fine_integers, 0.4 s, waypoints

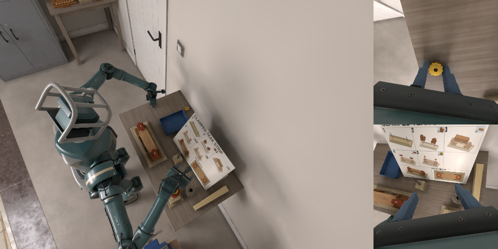R 398 -353 1101, 57 24 -79, 38 -92 -1, 82. L 505 275 817, 1 2 -100, -37 -93 -2, 31. Base. Camera 172 -546 2189, 31 35 -88, 86 -50 10
39803,-35287,110051,-27954,-5510,-9644,8176,50454,27483,81660,-30693,5817,-56,3109,0,0,0

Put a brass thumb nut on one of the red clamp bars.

39806,-35284,110051,-27954,-5511,-9644,8176,50355,27462,82460,-30691,5820,-72,29,0,-1,-1
